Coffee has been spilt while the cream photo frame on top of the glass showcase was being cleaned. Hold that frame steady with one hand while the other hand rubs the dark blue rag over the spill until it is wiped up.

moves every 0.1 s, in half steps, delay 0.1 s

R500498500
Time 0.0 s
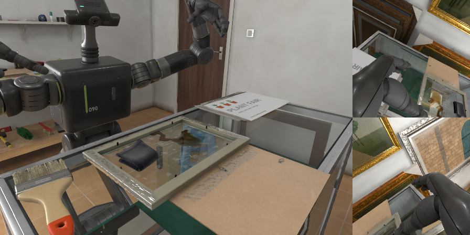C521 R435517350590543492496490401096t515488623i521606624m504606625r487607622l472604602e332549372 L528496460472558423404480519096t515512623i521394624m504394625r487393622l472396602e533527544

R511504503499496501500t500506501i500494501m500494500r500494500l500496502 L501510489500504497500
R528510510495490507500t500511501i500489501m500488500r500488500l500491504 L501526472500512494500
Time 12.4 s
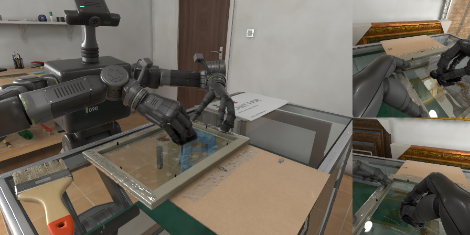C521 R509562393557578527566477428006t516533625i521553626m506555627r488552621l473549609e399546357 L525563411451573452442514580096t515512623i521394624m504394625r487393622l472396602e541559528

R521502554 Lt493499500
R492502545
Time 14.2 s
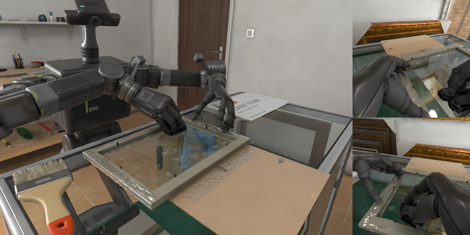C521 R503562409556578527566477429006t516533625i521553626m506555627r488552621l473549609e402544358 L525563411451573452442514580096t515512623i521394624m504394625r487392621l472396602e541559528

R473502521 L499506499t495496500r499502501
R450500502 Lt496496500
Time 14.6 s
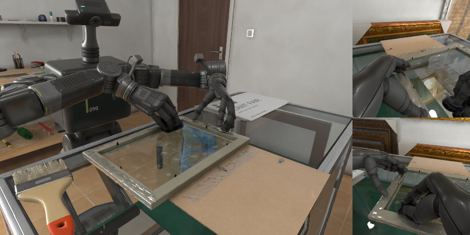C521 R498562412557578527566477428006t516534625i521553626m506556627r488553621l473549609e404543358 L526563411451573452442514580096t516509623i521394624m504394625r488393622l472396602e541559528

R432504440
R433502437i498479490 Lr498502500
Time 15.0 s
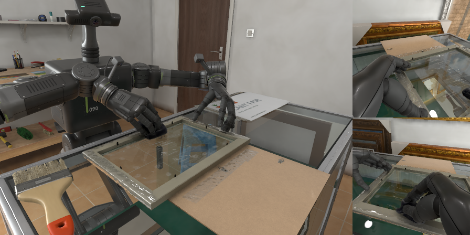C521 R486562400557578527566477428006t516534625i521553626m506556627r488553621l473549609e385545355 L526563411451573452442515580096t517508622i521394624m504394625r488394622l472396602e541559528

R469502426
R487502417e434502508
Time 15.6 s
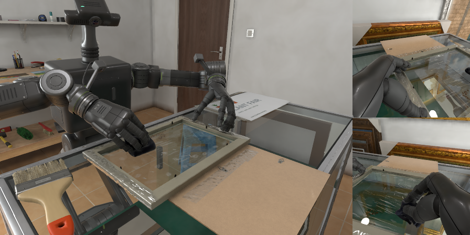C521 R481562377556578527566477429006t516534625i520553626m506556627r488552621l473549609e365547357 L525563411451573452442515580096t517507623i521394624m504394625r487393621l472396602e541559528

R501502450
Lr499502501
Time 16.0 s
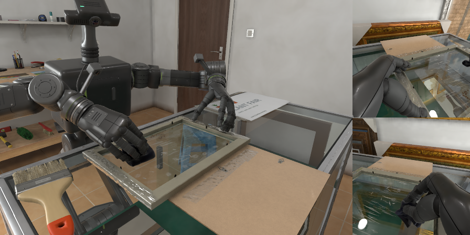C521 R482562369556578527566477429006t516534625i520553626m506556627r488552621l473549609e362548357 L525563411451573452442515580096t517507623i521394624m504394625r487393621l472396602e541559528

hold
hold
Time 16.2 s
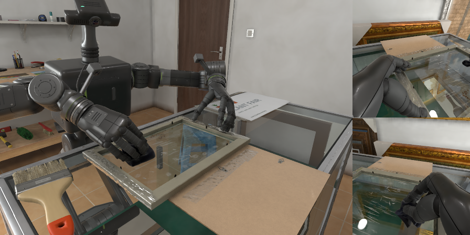C521 R482562368556578527566477429006t516534625i520553626m506556627r488552621l473549609e362548357 L525563411451573452442515580096t517507623i521394624m504394625r488393621l472396602e541559528

hold
hold
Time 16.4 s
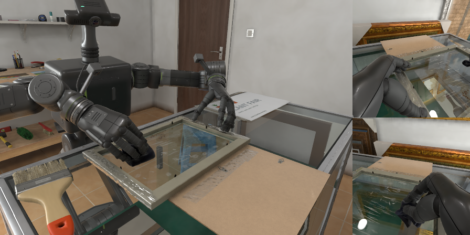C521 R482562368557578527566477429006t516534625i520553626m506556627r488552621l473549609e362548357 L525563411451573452442515580096t517507623i521394624m504394625r488393621l472396602e541559528

hold
hold
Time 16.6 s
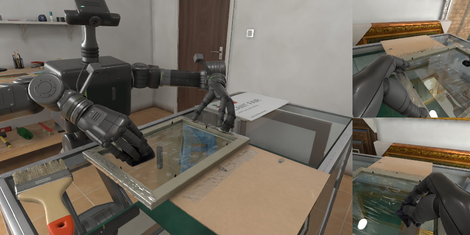C521 R482562368557578527566477429006t516534625i520553626m506556627r488552621l473549609e362548357 L525563411451573452442515580096t517507623i521394624m504394625r488393621l472396602e541559528

Lr498503501
hold
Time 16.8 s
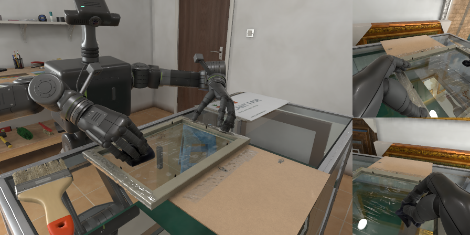C521 R482562368557578527566477429006t516534625i520553626m506556627r488552621l473549609e362548357 L525563411451573452442515580096t517507623i521394624m504394625r488393621l472396602e541559528

Lt496499500
hold
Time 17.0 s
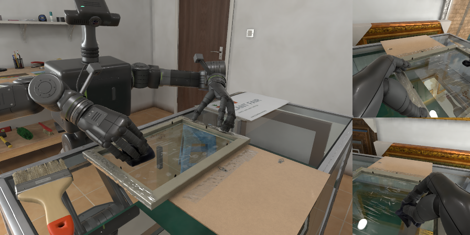C521 R482562368557578527566477429006t516534625i520553626m506556627r488552621l473549609e362548357 L525563411451573452442515580096t517507623i521394624m504394625r487393622l472396602e541559528

L499508499
hold
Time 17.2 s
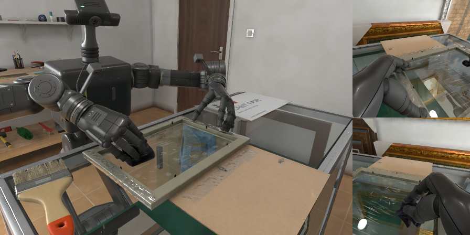C521 R482562368557578527566477429006t516534625i520553626m506556627r488552621l473549609e362548357 L525563411451573452442515580096t517507623i521394624m504394625r487393622l472396602e541559528

hold
hold
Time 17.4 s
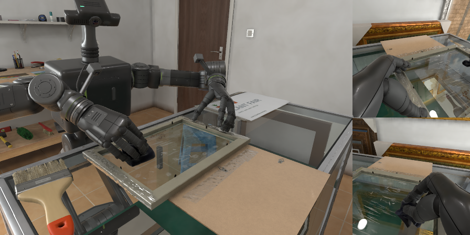C521 R482562368557578527566477429006t516534625i520553626m506556627r488552621l473549609e362548357 L526563411451573451442515580096t517507623i521394624m504394625r487393622l472396602e541559528

hold
hold
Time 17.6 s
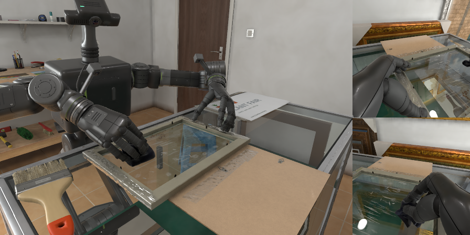C521 R482562368557578527566477429006t516534625i520553626m506556627r488552621l473549609e362548357 L526563411451573451442515580096t517507623i521394624m504394625r487393622l472396602e541559528

hold
hold
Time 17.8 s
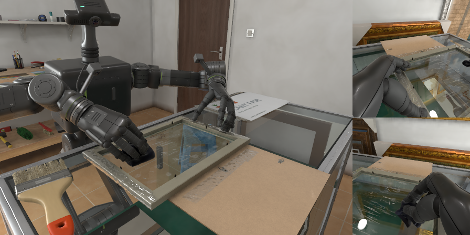C521 R482562368557578527566477429006t516534625i520553626m506556627r488552621l473549609e362548357 L526563411451573451442515580096t517507623i521394624m504394625r487393622l472396602e541559528

hold
Lr499502501
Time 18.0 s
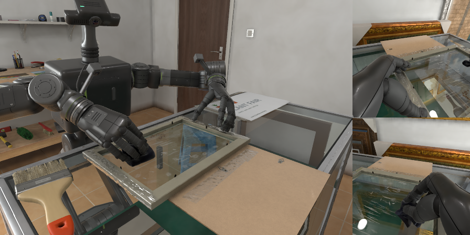C521 R482562368557578527566477429006t516534625i520553626m506556627r488552621l473549609e362548357 L526563411451573451442515580096t517507623i521394624m504394625r487393622l472396602e541559528

hold
hold
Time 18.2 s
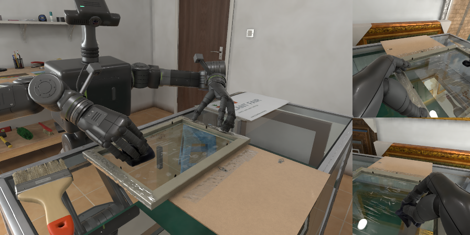C521 R482562368557578527566477429006t516534625i520553626m506556627r488552621l473549609e362548357 L526563411451573451442515580096t517507623i521394624m504394625r487393622l472396602e541559528

hold
hold
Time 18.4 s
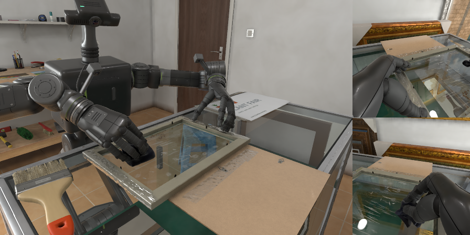C521 R482562368557578527566477429006t516534625i520553626m506556627r488552621l473549609e362548357 L526563411451573451442515580096t517507623i521394624m504394625r488393622l472396602e541559528

hold
hold
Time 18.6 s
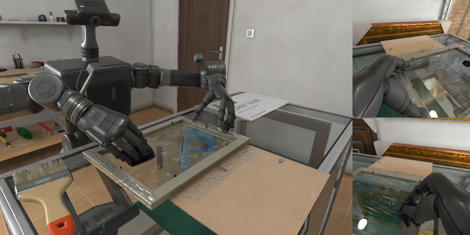C521 R482562368557578527566477429006t516534625i520553626m506556627r488552621l473549609e362548357 L526563411451573451442515580096t517507623i521394624m504394625r488393622l472396602e541559528

hold
hold
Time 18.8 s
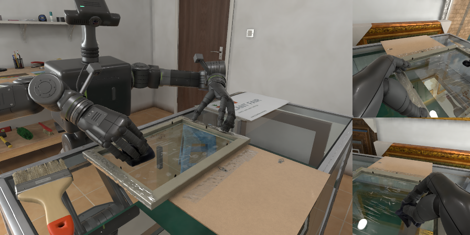C521 R482562368557578527566477429006t516534625i520553626m506556627r488552621l473549609e362548357 L526563411451573451442515580096t517507623i521394624m504394625r488393622l472396602e541559528

hold
hold
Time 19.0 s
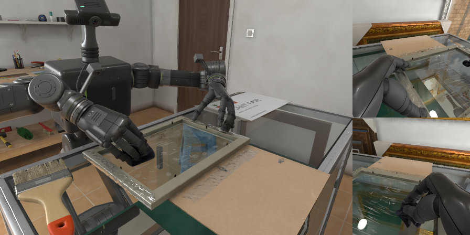C521 R482562368557578527566477429006t516534625i520553626m506556627r488552621l473549609e362548357 L526563411451573451442515580096t517507623i521394624m504394625r488393622l472396602e541559528

hold
hold
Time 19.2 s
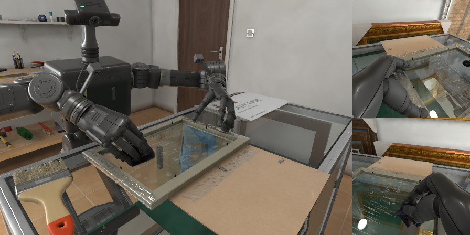C521 R482562368557578527566477429006t516534625i520553626m506556627r488552621l473549609e362548357 L526563411451573451442515580096t517507623i521394624m504394625r488393622l472396602e541559528

hold
Lr498502500
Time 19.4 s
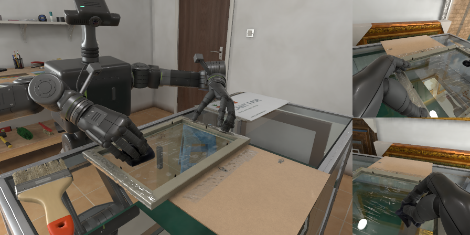C521 R482562368557578527566477429006t516534625i520553626m506556627r488552621l473549609e362548357 L526563411451573451442515580096t517507623i521394624m504394625r488393622l472396602e541559528

hold
hold
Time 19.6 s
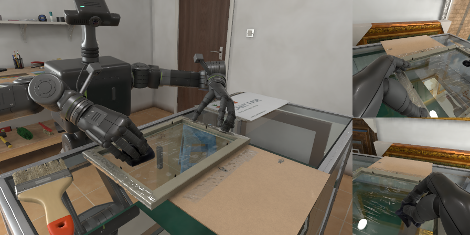C521 R482562368557578527566477429006t516534625i520553626m506556627r488552621l473549609e362548357 L526563411451573451442515580096t517507623i521394624m504394625r488393622l472396602e541559528

hold
hold
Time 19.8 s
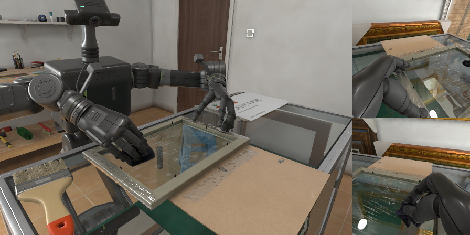C521 R482562368557578527566477429006t516534625i520553626m506556627r488552621l473549609e362548357 L526563411451573452442515580096t517507623i521394624m504394625r487393621l472396602e541559528

hold
Lt495499500
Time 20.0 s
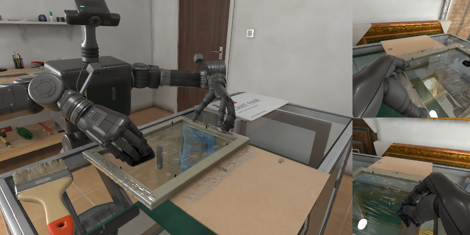C521 R482562368557578527566477429006t516534625i520553626m506556627r488552621l473549609e362548357 L526563411451573452442515580096t517507623i521394624m504394625r487393621l472396602e541559528

hold
hold
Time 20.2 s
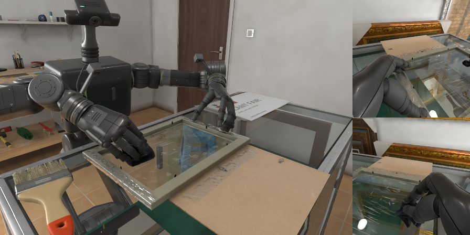C521 R482562368557578527566477429006t516534625i520553626m506556627r488552621l473549609e362548357 L526563411451573452442515580096t517508623i521394624m504394625r487393621l472396602e541559528

hold
hold
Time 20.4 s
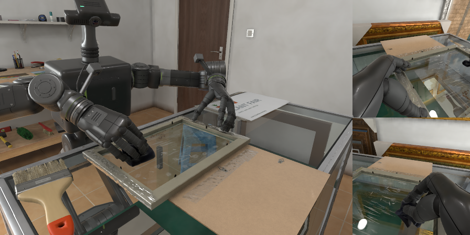C521 R482562368557578527566477429006t516534625i520553626m506556627r488552621l473549609e362548357 L526563411451573452442515580096t516508623i521394624m504394625r487393621l472396602e541559528

Lr499502501
hold
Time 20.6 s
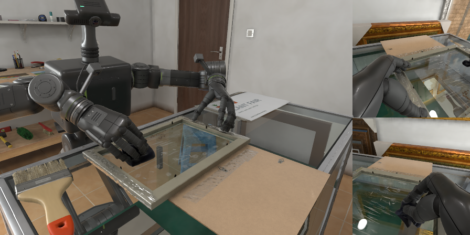C521 R482562368557578527566477429006t516534625i520553626m506556627r488552621l473549609e362548357 L526563411451573452442515580096t516508623i521394624m504394625r487393621l472396602e541559528

hold
hold
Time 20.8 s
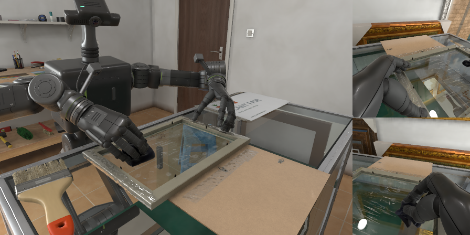C521 R482562368557578527566477429006t516534625i520553626m506556627r488552621l473549609e362548357 L526563411451573451442515580096t516507623i521394624m504394625r488393622l472396602e541559528

hold
hold
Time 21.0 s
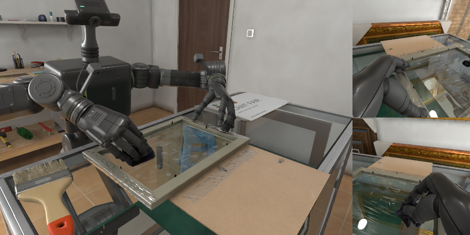C521 R482562368557578527566477429006t516534625i520553626m506556627r488552621l473549609e362548357 L526563411451573451442515580096t516507623i521394624m504394625r488393622l472396602e541559528

hold
hold
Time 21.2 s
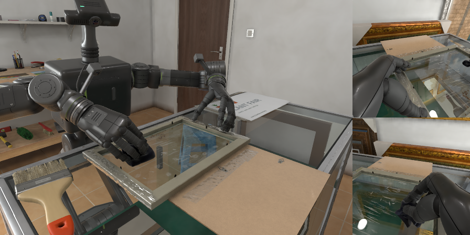C521 R482562368557578527566477429006t516534625i520553626m506556627r488552621l473549609e362548357 L526563411451573451442515580096t516507623i521394624m504394625r488393622l472396602e541559528

hold
hold
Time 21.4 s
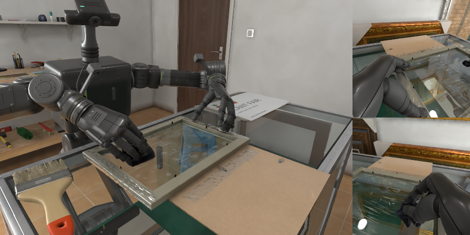C521 R482562368557578527566477429006t516534625i520553626m506556627r488552621l473549609e362548357 L526563411451573451442515580096t516507623i521394624m504394625r488393622l472396602e541559528

hold
hold
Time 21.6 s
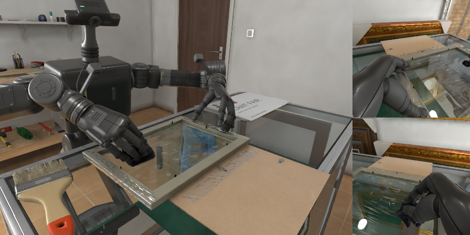C521 R482562368557578527566477429006t516534625i520553626m506556627r488552621l473549609e362548357 L526563411451573451442515580096t516507623i521394624m504394625r488393622l472396602e541559528

hold
hold
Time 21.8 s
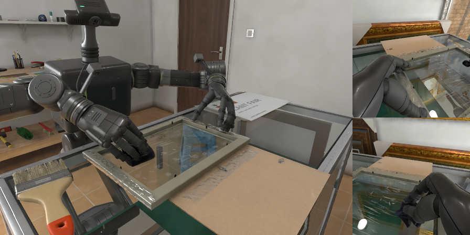C521 R482562368557578527566477429006t516534625i520553626m506556627r488552621l473549609e362548357 L526563411451573451442515580096t516507623i521394624m504394625r488393622l472396602e541559528

hold
hold
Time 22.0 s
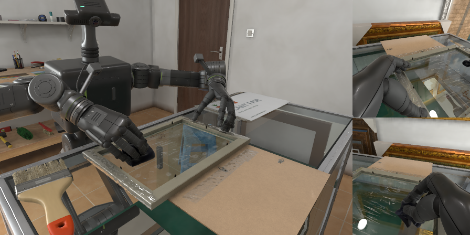C521 R482562368557578527566477429006t516534625i520553626m506556627r488552621l473549609e362548357 L526563411451573451442515580096t516507623i521394624m504394625r488393622l472396602e541559528

hold
hold
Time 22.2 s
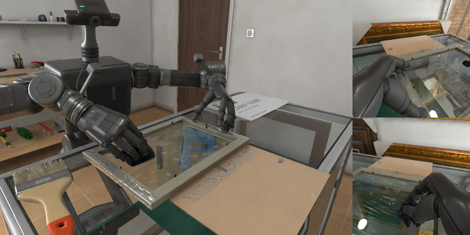C521 R482562368557578527566477429006t516534625i520553626m506556627r488552621l473549609e362548357 L526563411451573451442515580096t516507623i521394624m504394625r488393622l472396602e541559528

hold
hold
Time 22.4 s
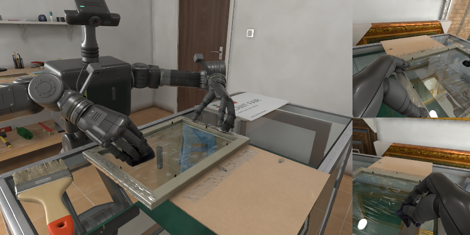C521 R482562368557578527566477429006t516534625i520553626m506556627r488552621l473549609e362548357 L526563411451573451442515580096t516507623i521394624m504394625r488393622l472396602e541559528

hold
hold
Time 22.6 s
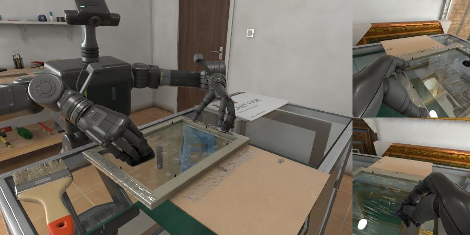C521 R482562368557578527566477429006t516534625i520553626m506556627r488552621l473549609e362548357 L526563411451573451442515580096t516507623i521394624m504394625r488393622l472396602e541559528

hold
hold
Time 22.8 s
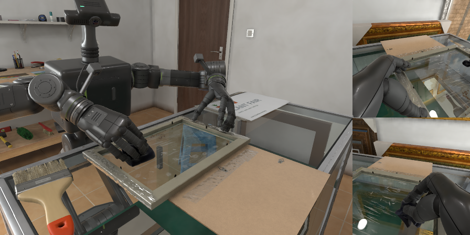C521 R482562368557578527566477429006t516534625i520553626m506556627r488552621l473549609e362548357 L526563411451573451442515580096t516507623i521394624m504394625r488393622l472396602e541559528

Lr498502501
hold
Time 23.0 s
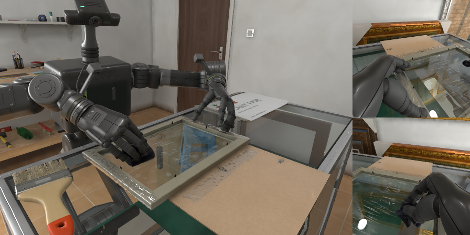C521 R482562368557578527566477429006t516534625i520553626m506556627r488552621l473549609e362548357 L526563411451573451442515580096t516507623i521394624m504394625r488393622l472396602e541559528

hold
hold
